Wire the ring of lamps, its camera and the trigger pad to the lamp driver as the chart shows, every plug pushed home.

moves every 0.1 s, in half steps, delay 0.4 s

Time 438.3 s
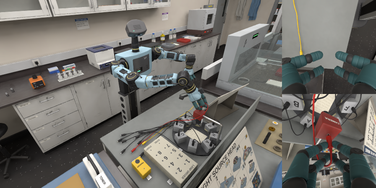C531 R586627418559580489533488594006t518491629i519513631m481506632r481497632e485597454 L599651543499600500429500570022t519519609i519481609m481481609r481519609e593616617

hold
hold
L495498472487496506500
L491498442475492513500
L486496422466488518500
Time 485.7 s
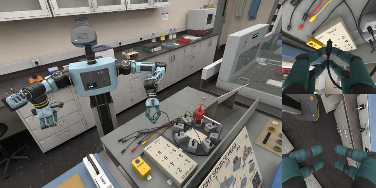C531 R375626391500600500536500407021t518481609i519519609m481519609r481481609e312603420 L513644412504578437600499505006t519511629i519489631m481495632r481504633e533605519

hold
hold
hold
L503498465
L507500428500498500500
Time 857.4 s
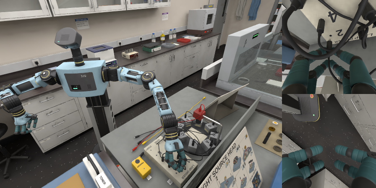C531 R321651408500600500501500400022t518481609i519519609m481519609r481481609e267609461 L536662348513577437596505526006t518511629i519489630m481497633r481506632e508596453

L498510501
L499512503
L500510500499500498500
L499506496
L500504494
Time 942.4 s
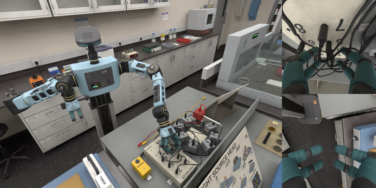C531 R405626403500600500551500414022t519481609i519519609m481519609r481481609e333596404 L536668377528576441586508551048t519535631i519470631m481472631r481528631e520595480

L483456537t500500501i500493501m500491501r500509501e523476537
L479448543t500508503i500485504r500519504e522466539
L476442548t500511504i500480505r500520505
L478440548t500507502i500490502m500491502r500509502
L484458535501500502500i500497500
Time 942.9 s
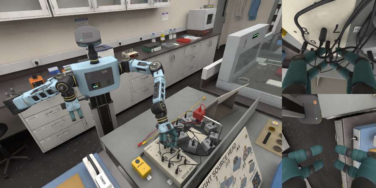C531 R405626403500600500551500414022t519481609i519519609m481519609r481481609e333596404 L534662383528576441586508551016t519520628i519488627m481490626r481510626e524591487

Lt500501500
Lt500498499i500501500
Lt500497499
hold
hold
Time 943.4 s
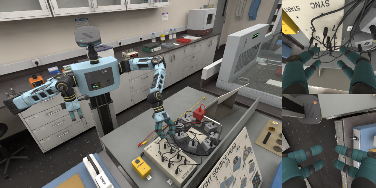C531 R405626403500600500551500414022t519481609i519519609m481519609r481481609e333596404 L530652391528576441586508551046t519532632i519470631m481472631r481529631e528585495

R536498494500498500500e536492481 L497484510t500494500i500505500m500505500r500495500e501502496
R573496484500496500500e571484467 L494468515e502482512
R600496477e591476463 L494450519t500494500i500505500m500505500r500495500
R606496475498496501500e597472469 L493436523t500495500i500506500m500505500r500495500
R604496475497494499500e595478476 L489422529t500498500i500502500m500501500r500499500
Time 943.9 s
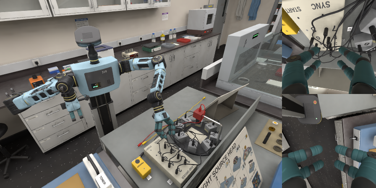C531 R405626403500600500551500414022t519481609i519519609m481519609r481481609e333596403 L530652391527576441586509551042t519529631i519471631m481472631r481529631e528585495

R602496476e600482483 L478420535500502500500t500493498i500510497m500510497r500490497
R600494477499496498500 L446446533501512497500t500499500i500502500m500502500r500498500
R595496476497496499500 L411480530501522497500t500495498i500507498m500507498r500493498
R566498484497496497500 L389502527503530497500t500502501i500498501m500498501r500502501
R531500492 L380510526503532497500
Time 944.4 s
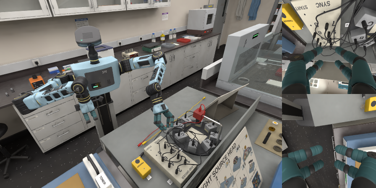C531 R428625397499600501554501416022t519481609i519519609m481519609r481481609e352591397 L528639396527576441586509551027t519521631i519478631m481478631r481522631e529579501

L376510525503532497500
R496498501499500498500 L372510527501532497500e488488477
L374510528501532497500
R499500503 L378512526501534497500
L381512528501534497500
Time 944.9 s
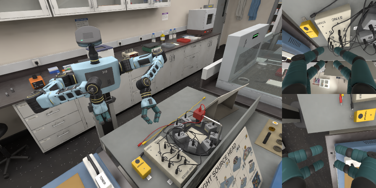C531 R443625393499600500556500417022t519481609i519519609m481519609r481481609e369589396 L507635402518576438594506534023t519520631i519481631m481481630r481519630e529576504

L381512528503532497500
L379510528503532497500
L378510526501532497500e466490450
L378510526501532497500
L386510526501532497500
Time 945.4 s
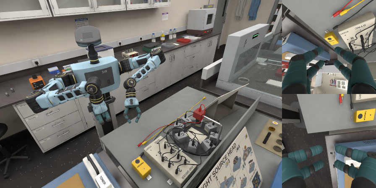C531 R443625393500600500556500417022t519481609i519519609m481519609r481481609e369589396 L476638408503576436600502508024t519520631i519480631m481480631r481520631e525573496

L420508521502522499500
hold
hold
hold
hold
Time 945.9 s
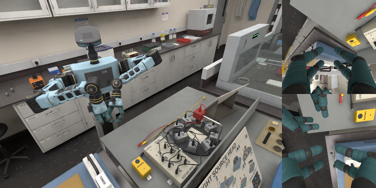C531 R443625393500600500556500417022t519481609i519519609m481519609r481481609e369589396 L452640412491577437599500486024t519520631i519480631m481480631r481520631e518572486

hold
hold
hold
R497498503
hold
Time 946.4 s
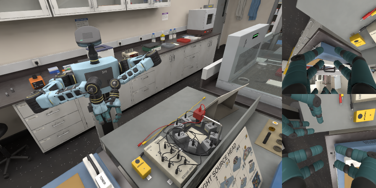C531 R443625393500600500556500417022t519481609i519519609m481519609r481481609e369589396 L450641413489578438599500483024t519520631i519480631m481480631r481520631e517572484

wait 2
B500501501
B501509507
B501522518
B502536529
B502546537
B502551540
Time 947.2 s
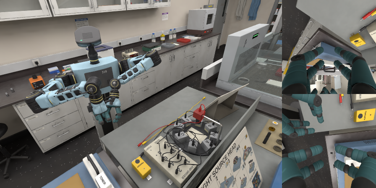C531 R443625393500600500556500417022t519481609i519519609m481519609r481481609e369589396 L450641413489578438599500483024t519520631i519480631m481480631r481520631e517572484

B502548538
B502539531
B501526521
B501511509
hold
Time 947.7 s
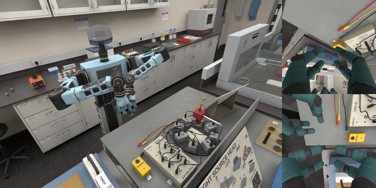C531 R474625408500600500565500424022t519481609i519519609m481519609r481481609e400589402 L479641428496577437600501495024t519520631i519480631m481480631r481520631e537572507

hold
R500500500
hold
hold
hold
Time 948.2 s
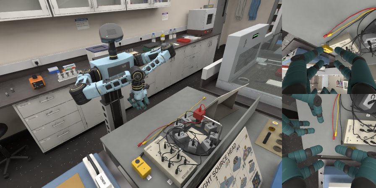C531 R490625418500600500570500429022t519481609i519519609m481519609r481481609e417589407 L493641438501578437600500501024t519520631i519480631m481480631r481520631e547572520

hold
hold
hold
hold
hold
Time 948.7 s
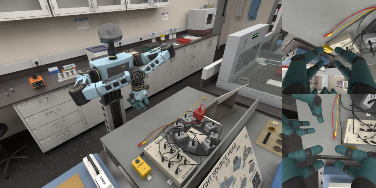C531 R491625418500600500570500429022t519481609i519519609m481519609r481481609e417589408 L494641439500577437600500501024t519520631i519480631m481480631r481520631e547572521

R490534491
R482570477 L500500506
R474596467 L499500504
R471600465
R472600467
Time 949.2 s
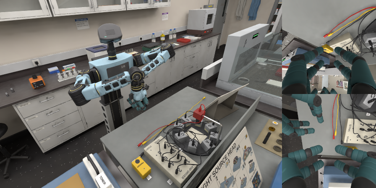C531 R490625418500600500570500429022t519481609i519519609m481519609r481481609e417589408 L494641439501578437600500501024t519520631i519480631m481480631r481520631e547572521

R475598468
R475598468e470532500
R474598467
R474598467
R475594468
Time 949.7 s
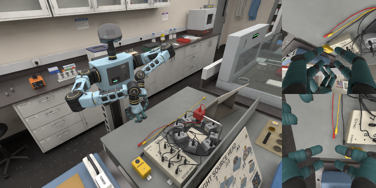C531 R486645411500600500570500429022t519481609i519519609m481519609r481481609e410598406 L494641439501578437600500501024t519520631i519480631m481480631r481520631e547572521

R482564479
hold
R496506501
hold
hold
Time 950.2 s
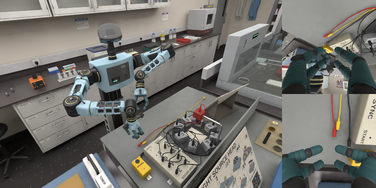C531 R480667403500600501570501429022t519481609i519519609m481519609r481481609e404606406 L494641439501578437600500501024t519520631i519480631m481480631r481520631e547572521

hold
hold
R501498502
R503496503
hold
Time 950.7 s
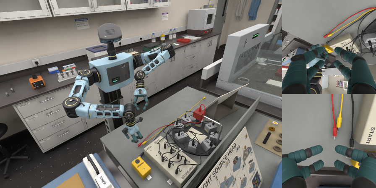C531 R479671401500600500570500429022t519481609i519519609m481519609r481481609e403608406 L494641439501578437600500501024t519520631i519480631m481480631r481520631e547572521

hold
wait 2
R491492516506500506500
R484484529513502513500
R481480538518504517500
R481480538519506519500
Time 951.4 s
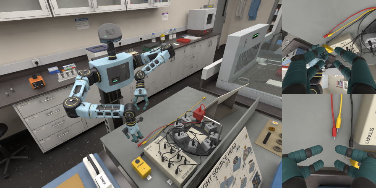C531 R479671401500600500570500429022t519481609i519519609m481519609r481481609e403608406 L494641439501578437600500501024t519520631i519480631m481480631r481520631e547572521

R486486526
R492492513506502506500
hold
R499498503
hold
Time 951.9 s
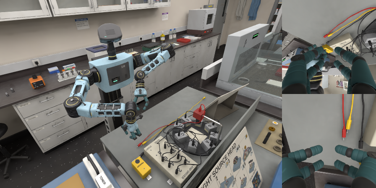C531 R476668408490599511568515428022t519481609i519519609m481519609r481481609e405607406 L494641439501578437600500501024t519520631i519480631m481480631r481520631e547572521

Rt500495500i500505500m500506500r500494500
Rt500484509i500517510m500518510r500483510
Rt500477519i500524521m500524521r500476521
Rt500465520i500536520m500536520r500464520
Rt500470512i500532512m500532512r500468512
Rm500522504
